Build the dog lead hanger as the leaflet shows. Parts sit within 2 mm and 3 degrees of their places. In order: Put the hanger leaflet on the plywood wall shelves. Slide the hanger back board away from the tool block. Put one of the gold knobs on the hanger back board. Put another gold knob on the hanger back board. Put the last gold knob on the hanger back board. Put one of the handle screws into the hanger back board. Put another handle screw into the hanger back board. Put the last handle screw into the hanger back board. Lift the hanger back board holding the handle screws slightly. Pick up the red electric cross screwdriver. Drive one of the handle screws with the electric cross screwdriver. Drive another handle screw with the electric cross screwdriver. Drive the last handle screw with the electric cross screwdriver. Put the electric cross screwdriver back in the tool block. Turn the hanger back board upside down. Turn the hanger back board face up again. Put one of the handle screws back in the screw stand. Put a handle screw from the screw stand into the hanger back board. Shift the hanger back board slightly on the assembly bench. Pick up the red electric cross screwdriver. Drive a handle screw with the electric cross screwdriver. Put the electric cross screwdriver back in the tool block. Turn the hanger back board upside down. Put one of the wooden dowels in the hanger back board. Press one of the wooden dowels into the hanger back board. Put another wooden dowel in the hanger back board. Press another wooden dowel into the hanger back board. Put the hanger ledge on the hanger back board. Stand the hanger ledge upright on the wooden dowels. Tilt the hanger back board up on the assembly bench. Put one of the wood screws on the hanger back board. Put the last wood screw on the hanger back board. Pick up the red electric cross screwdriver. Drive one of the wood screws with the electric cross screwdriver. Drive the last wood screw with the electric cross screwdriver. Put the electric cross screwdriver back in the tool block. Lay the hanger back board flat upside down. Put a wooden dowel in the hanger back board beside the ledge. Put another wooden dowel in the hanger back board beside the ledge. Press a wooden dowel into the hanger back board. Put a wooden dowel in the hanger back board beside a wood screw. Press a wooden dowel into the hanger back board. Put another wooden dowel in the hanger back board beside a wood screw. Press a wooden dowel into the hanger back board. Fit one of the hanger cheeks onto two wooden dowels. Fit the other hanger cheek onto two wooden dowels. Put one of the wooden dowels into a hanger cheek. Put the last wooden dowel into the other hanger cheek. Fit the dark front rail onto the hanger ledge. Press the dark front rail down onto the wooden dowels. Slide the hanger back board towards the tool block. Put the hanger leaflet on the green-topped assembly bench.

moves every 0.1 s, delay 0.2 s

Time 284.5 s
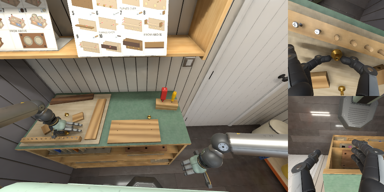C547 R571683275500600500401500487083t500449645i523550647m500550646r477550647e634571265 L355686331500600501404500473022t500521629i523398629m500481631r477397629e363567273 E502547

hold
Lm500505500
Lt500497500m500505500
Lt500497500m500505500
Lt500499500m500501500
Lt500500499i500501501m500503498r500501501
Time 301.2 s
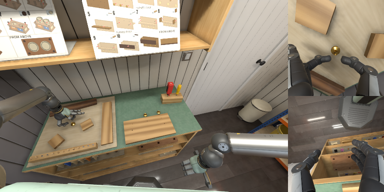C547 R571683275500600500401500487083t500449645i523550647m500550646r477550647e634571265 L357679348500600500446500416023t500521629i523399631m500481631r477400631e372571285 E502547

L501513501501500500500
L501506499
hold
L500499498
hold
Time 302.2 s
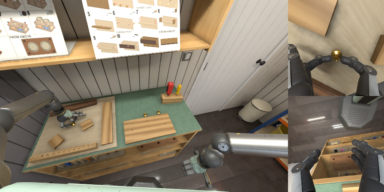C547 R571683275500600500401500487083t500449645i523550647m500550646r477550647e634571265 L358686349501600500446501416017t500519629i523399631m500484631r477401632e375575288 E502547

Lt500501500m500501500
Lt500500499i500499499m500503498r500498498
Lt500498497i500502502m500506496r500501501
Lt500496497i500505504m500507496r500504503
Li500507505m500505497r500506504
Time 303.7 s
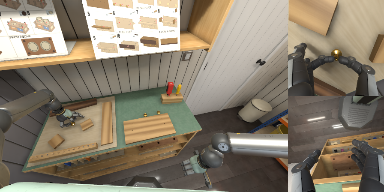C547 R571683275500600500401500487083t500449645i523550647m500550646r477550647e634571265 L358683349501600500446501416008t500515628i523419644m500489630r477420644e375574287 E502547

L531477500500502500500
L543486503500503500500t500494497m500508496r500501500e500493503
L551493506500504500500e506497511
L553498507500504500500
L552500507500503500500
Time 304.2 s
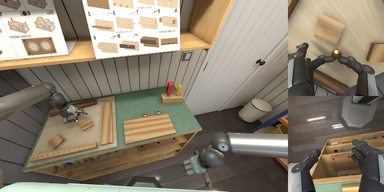C547 R571683275500600500401500487083t500449645i523550647m500550646r477550647e634571265 L373672350500600501444501417008t500515629i523422645m500489631r477421645e370568284 E502547

L554501507499503499500
L552500506500504500500
L552500506500504500500
L552500506500504500500
L554501507500504500500e525504522
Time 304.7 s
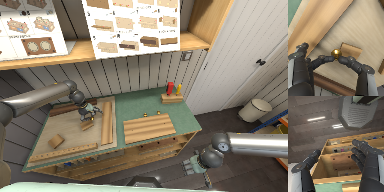C547 R571683275500600500401500487083t500449645i523550647m500550646r477550647e634571265 L401673354500600501438500422008t500514629i523422645m500489631r477422645e376570291 E502547

L552501507500503500500
L552500507500504500500
L552500507500504500500
L552500507500504499500
L552500506500504499500
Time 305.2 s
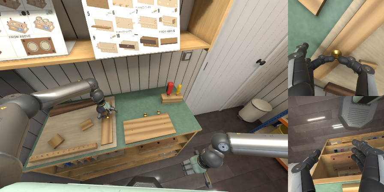C547 R571683275500600500401500487083t500449645i523550647m500550646r477550647e634571265 L429674358500600500433500426008t500514629i523422645m500489631r477422645e389573302 E502547

L551501506500503500500
L552502507501503500500e544502520
L550504507501503500500
L544510508500503500500
L535517507
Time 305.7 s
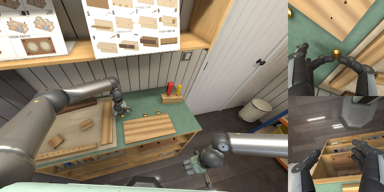C547 R571683275500600500401500487083t500449645i523550647m500550646r477550647e634571265 L458675363500600500428501431008t500514629i523422645m500489631r477422645e409576312 E502547

L523520505
L510519502
L502511500
hold
hold
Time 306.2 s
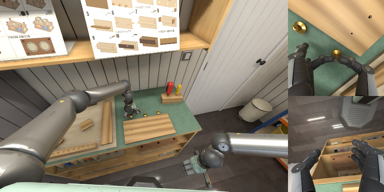C547 R571683274500600500401500487083t500449645i523550647m500550646r477550647e633571265 L471684366500600500427500432008t500514629i523422645m500489631r477422645e428581315 E502547

L499499498
hold
hold
L499499499
hold
hold
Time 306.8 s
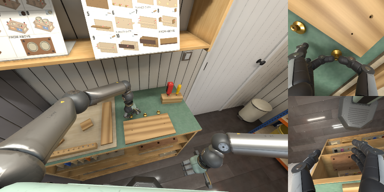C547 R571683275500600500401500487083t500449645i523550647m500550646r477550647e633571265 L472684366500600500427500432008t500514629i523422645m500489631r477422645e428581315 E502547

hold
hold
L498499499
hold
L498499499
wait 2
L499504497
L500509496
L500509496
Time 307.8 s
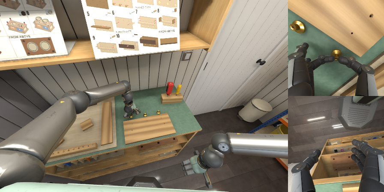C547 R571683275500600500401500487083t500449645i523550647m500550646r477550647e633571265 L471685366500600500427500432008t500514629i523422645m500489631r477422645e428581315 E502547

L500506498
hold
L499501498
hold
hold
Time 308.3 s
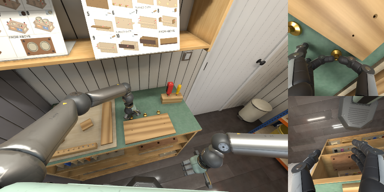C547 R571683275500600500401500487083t500449645i523550647m500550646r477550647e633571265 L472688365500600500427500432008t500514629i523422645m500489631r477422645e430583314 E502547

hold
hold
hold
hold
hold
L500500498
L501500497
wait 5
Lt500497498m500504498
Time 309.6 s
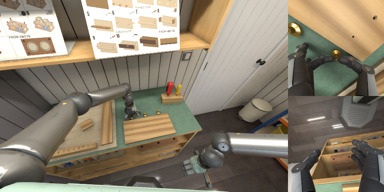C547 R571683275500600500401500487083t500449645i523550647m500550646r477550647e633571265 L472688365500600500427500432008t500515629i523422645m500489631r477422645e430583314 E502547

Lt500500501m500501500
Lt500501500m500499500
hold
Lt500502500m500498500
L499500499t500502500m500498500
Lt500506500i500498499m500494500r500498499
Lt500506500i500487493m500493500r500488493
Lt500504500i500486492m500495500r500484491
Li500486492r500484490
Li500488491r500487491
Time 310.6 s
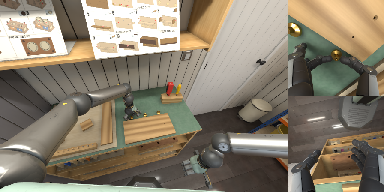C547 R571683275500600500401500487083t500449645i523550647m500550646r477550647e633571265 L472689365500600500427500432020t500520629i523415642m500482630r477416642e430584314 E502547

Li500489492r500491493
L498494499r500494495
L498486499i500495496
L499482499
L499482498r500499499
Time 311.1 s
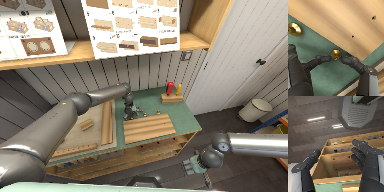C547 R571683275500600500401500487083t500449645i523550647m500550646r477550647e633571265 L472688365500600500427500432022t500521629i523400631m500481631r477399631e429583314 E502547

L499487499
hold
L499499498
hold
hold
B500497502
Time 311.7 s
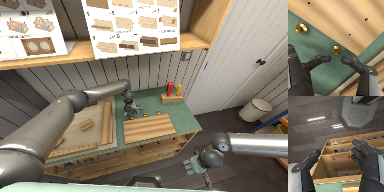C547 R571683275500600500401500487083t500449645i523550647m500550646r477550647e633571265 L472681365500600500427500432022t500521629i523397629m500481630r477398629e426580315 E502547

B502488509
B504476518
B506463526
B508453533
B509446538
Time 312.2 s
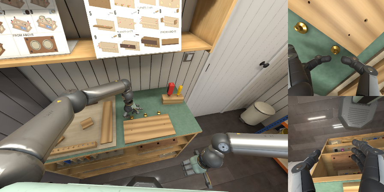C547 R572683275501600500401501487083t500449645i523550647m500550646r477550647e636571265 L473681365501600500427501432022t500521629i523397629m500481631r477398629e429580316 E502547

B510443541
B510443542
B510446540
B508453535
B506462527
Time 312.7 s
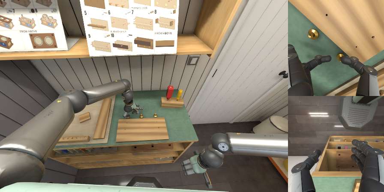C547 R570683275500600500401500487083t500449645i523550647m500550646r477550647e630571263 L472681365500600500427500432022t500521629i523397629m500481630r477398629e424580316 E502547

B505473520
B503485511
hold
hold
hold
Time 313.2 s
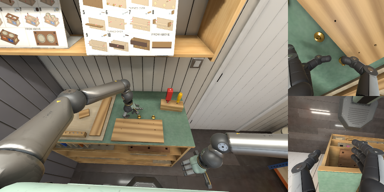C547 R569683274500600500401500487083t500449645i523550647m500550646r477550647e631571265 L471681364500600500427500432022t500521629i523397629m500481631r477398629e424580315 E502547

hold
hold
hold
hold
hold
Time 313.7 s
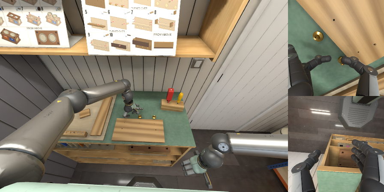C547 R571683275500600500401500487083t500449645i523550647m500550646r477550647e634571265 L472681365500600500427500432022t500521629i523397629m500481631r477398629e426580315 E502547

hold
L489498494500499500500t500498500m500502500
L479496489500497500500t500499500m500501500
L468495485501495500500t500497499i500501501m500504499r500502502
L461494482501494499500t500499500i500501500m500501500r500499500
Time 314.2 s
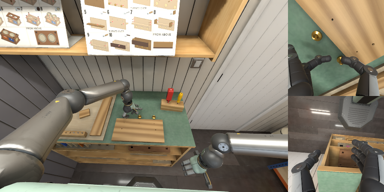C547 R571683275500600500401500487083t500449645i523550647m500550646r477550647e633571265 L469681363500600500427500431021t500521629i523397629m500482630r477398629e424580315 E502547

L455493479500493499500
L453493478500493500500t500498499i500501500m500503499r500502501
L451493477500493500500t500499500i500497497m500501500r500501500
L452493477500493499500i500496496e457491476
L452492477500493499500t500498499i500497497m500504499r500498498
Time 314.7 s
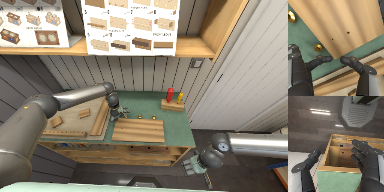C547 R571683275500600500401500487083t500449645i523550647m500550646r477550647e634571265 L448678353501600501436501423017t500519629i523402633m500485630r477400632e401579307 E502547

L453492478500493500500t500500501i500495496m500500501r500495496
L453493477500492500500t500499501i500498498
L453494476501492500500t500499501i500497498m500498501r500497497
L454495474501493500500t500499500i500496496r500497497
L454496473500493499500i500496496r500497497
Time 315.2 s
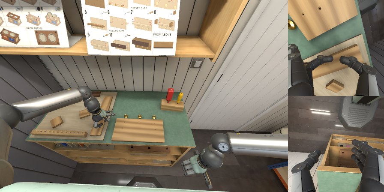C547 R571683275500600500401500487083t500449645i523550647m500550646r477550647e634571265 L424674343501600502446502416015t500518629i523401633m500486630r477400632e378574291 E502547

L455496475500493499500i500497497r500497498
L455496478500494500500
L460496483500495500500r500497497
L466498486500496500500r500498498
L478504492
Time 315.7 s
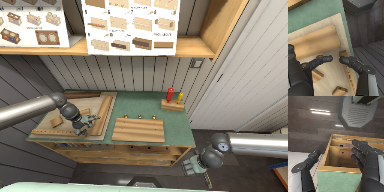C547 R571683275500600500401500487083t500449645i523550647m500550646r477550647e634571265 L397672329501600503458504409015t500517629i523398629m500485631r477399631e363568272 E502547

L489509495500499500500
L497507498
hold
L501499499
hold
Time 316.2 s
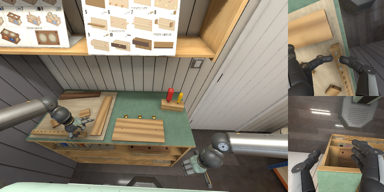C547 R571683275500600500401500487083t500449645i523550647m500550646r477550647e634571265 L389674327502600503461504408015t500517629i523398629m500485631r477397629e360567266 E502547

hold
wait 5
L501499499
L502499499
hold
hold
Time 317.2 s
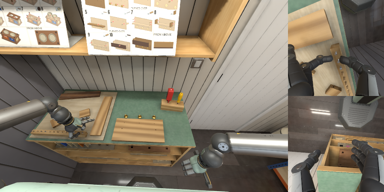C547 R571683275500600500401500487083t500449645i523550647m500550646r477550647e634571265 L389674326502600503461504408015t500517629i523398629m500485631r477397629e360567266 E502547

L501499499
hold
L500500500
L500504500
L500509500500499500500e503501507
L500510500e503502506
L501507501
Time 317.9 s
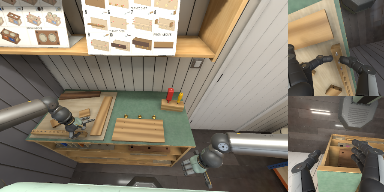C547 R571683275500600500401500487083t500449645i523550647m500550646r477550647e634571265 L389675327502600503461504408015t500517629i523398629m500485631r477397629e360567267 E502547

L501504499
hold
hold
hold
hold
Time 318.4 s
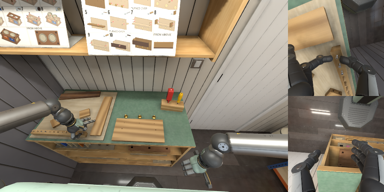C547 R571683275500600500401500487083t500449645i523550647m500550646r477550647e634571265 L389679327502600503462504408015t500517629i523398629m500485631r477397629e361568268 E502547

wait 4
Lt500496500m500504500
L500500499t500495500m500505500
Lt500495500m500505500
Lt500496500m500505500
Lt500496500m500505500
Lt500496500m500505500
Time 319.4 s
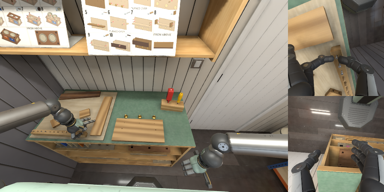C547 R571683275500600500401500487083t500449645i523550647m500550646r477550647e634571265 L389679327502600503462504408007t500513629i523398629m500489631r477397629e361568268 E502547

Lt500500499m500502499
Lt500499497i500504503m500505496r500504504
Lt500498497i500506505r500506505
Lt500497498i500506505m500506497r500506505
L500499499i500506505m500505498r500506505
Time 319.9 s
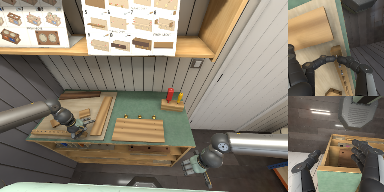C547 R571683275500600500401500487083t500449645i523550647m500550646r477550647e634571265 L389679327502600503462504408002t500512629i523399630m500492631r477398629e361568268 E502547

L500498499i500506505r500506505
L500497499i500507505r500507505
L500496499t500496498i500507504r500504503
L501496499
L501496499i500505503r500501501
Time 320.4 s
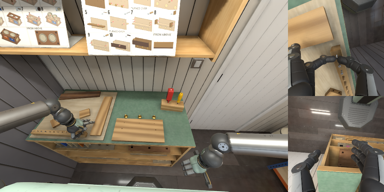C547 R571683275500600500401500487083t500449645i523550647m500550646r477550647e634571265 L389679327502600503462504408002t500512629i523407637m500492631r477406636e361568268 E502547

Li500505503r500501500
hold
hold
hold
hold
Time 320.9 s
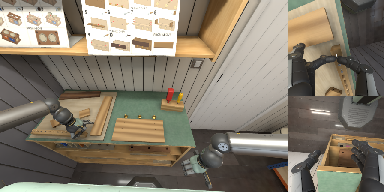C547 R571683275500600500401500487083t500449645i523550647m500550646r477550647e634571265 L389678327502600503462504408002t500512629i523416642m500492631r477412641e361568268 E502547

hold
hold
hold
L500489499
L500480499
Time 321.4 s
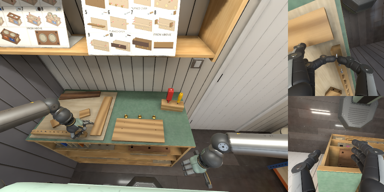C547 R571683275500600500401500487083t500449645i523550647m500550646r477550647e634571265 L389678327502600503462504408002t500512629i523417643m500492631r477414642e361568268 E502547

L501478499
L502481499
L505487500500501501500
L509492501
L517497503500502500500
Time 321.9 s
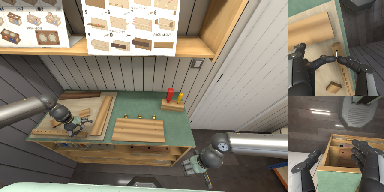C547 R571683275500600500401500487083t500449645i523550647m500550646r477550647e634571265 L390670327502600503462504408002t500512629i523417643m500492631r477414642e360565266 E502547

L525499504500503500500
L535501505500504500500
L543501507500505500500
L550502508500505500500e519509532
L554502509500506500500
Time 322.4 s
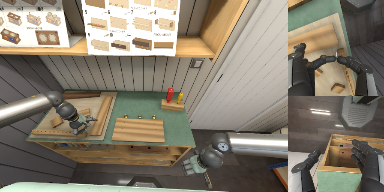C547 R571683275500600500401500487083t500449645i523550647m500550646r477550647e634571265 L398668329501600503459504409002t500512629i523417643m500492631r477414642e362567271 E502547

L554501509500506500500
L553501508500506500500
L555502508500506500500
L553502508500507500500e535502536
L553502509500507500500e538498536
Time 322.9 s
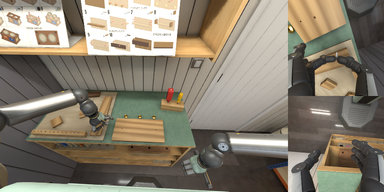C547 R571683275500600500401500487083t500449645i523550647m500550646r477550647e634571265 L425669334502600503449503414002t500512629i523417643m500492631r477414642e375573288 E502547

L553501509501507500500e540495534
L553502508500507500500e542498530
L553501509500507500500e545503526
L552502508500506500500e546506522
L552502507500506500500e548502520
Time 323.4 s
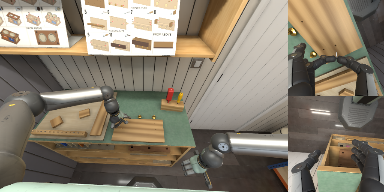C547 R571683275500600500401500487083t500449645i523550647m500550646r477550647e634571265 L458671339502600503437503422002t500512629i523417643m500492631r477414642e396573306 E502547

L553502508500506499500e551495519
L553502509501506499500e551495515
L552501509501506500500e554499511
L551502508500506500500e554502506
L553501508500506499500
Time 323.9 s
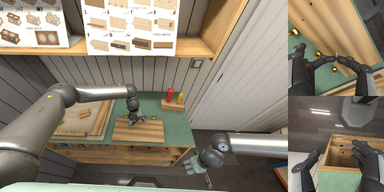C547 R571683275500600500401500487083t500449645i523550647m500550646r477550647e633571265 L484673344502600502430503429002t500512629i523417643m500492631r477414642e423573317 E502547

L550502507501505500500
L544504506501504500500
L534508505501504499500
L520511503
L508512501500501500500
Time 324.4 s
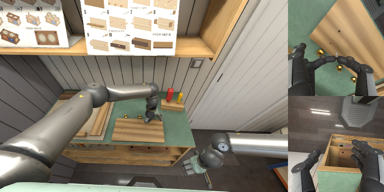C547 R570683275500600500401500487083t500449645i523550647m500550646r477550647e633571265 L514674349502600502422503437002t500512629i523417643m500492631r477414642e452574317 E502547

L501508500
hold
hold
hold
hold
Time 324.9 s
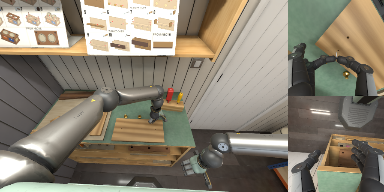C547 R570683275500600500401500487083t500449645i523550647m500550646r477550647e633571265 L520679350502600502421503439002t500512629i523417643m500492631r477414642e461577314 E502547

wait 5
Lt500497499i500501500m500506497
L497499498
hold
hold
hold
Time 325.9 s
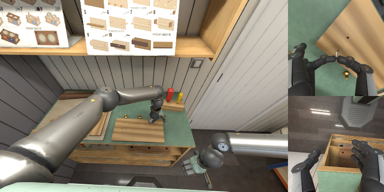C547 R570683275500600500401500487083t500449645i523550647m500550646r477550647e633571265 L519679350502600502421503439002t500512629i523418643m500492631r477414642e460577314 E502547

L497501498
L497504497
L496505497
L497504498
hold
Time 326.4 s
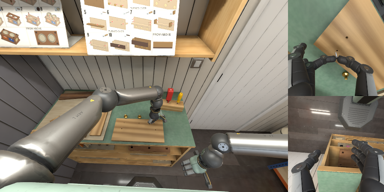C547 R570683275500600500401500487083t500449645i523550647m500550646r477550647e633571265 L519680350502600502421503439002t500512630i523418643m500493631r477414642e459578314 E502547

L499500498
hold
hold
hold
hold
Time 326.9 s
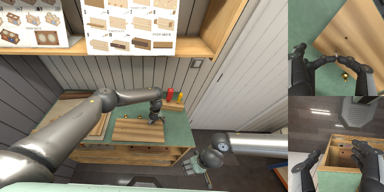C547 R570683275500600500401500487083t500449645i523550647m500550646r477550647e633571265 L518682349502600502421503439002t500512630i523418643m500493631r477414642e459578314 E502547

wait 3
L499500499
L499501498
L499501498
L498501499
L498501499
L498501499
hold
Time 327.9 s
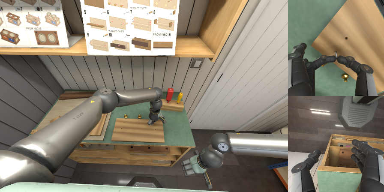C547 R570683275500600500401500487083t500449645i523550647m500550646r477550647e633571265 L518683349502600502421503439002t500512630i523418643m500493631r477414642e459579314 E502547

L498500499
L498501499
hold
L499500499
L499500499t500496497m500504497
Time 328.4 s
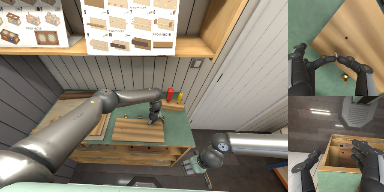C547 R570683275500600500401500487083t500449645i523550647m500550646r477550647e633571265 L518683349502600502421503439002t500512630i523418643m500493631r477414642e459579314 E502547

hold
hold
hold
hold
hold
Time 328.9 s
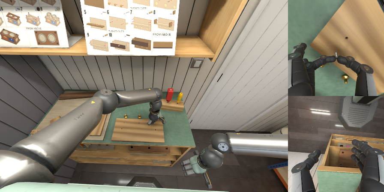C547 R570683275500600500401500487083t500449645i523550647m500550646r477550647e633571265 L518684349502600502421503439002t500512629i523418643m500492630r477414642e459579314 E502547

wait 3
L499500499
hold
L499501499
L499501499
L500501499
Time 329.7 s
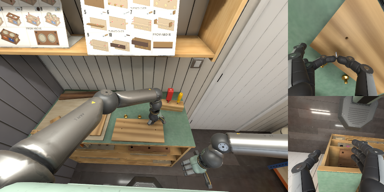C547 R570683275500600500401500487083t500449645i523550647m500550646r477550647e633571265 L518684349502600502421503439002t500512629i523418643m500492630r477414642e460580314 E502547

L500501499
L499501499
L499500499
hold
hold
